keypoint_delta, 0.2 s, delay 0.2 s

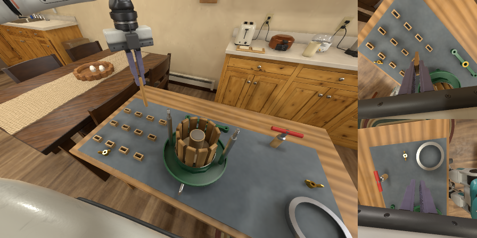R 406 207 118, 0 100 0, -62 0 -79, 12. L -147 238 433, 0 100 0, 87 0 50, 10. Base. Head 17 46. Camera 521, 0 72 70, 100 0 0

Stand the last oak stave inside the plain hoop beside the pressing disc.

R500500500501500500501500500 L578474441494500489508501508 B500500500
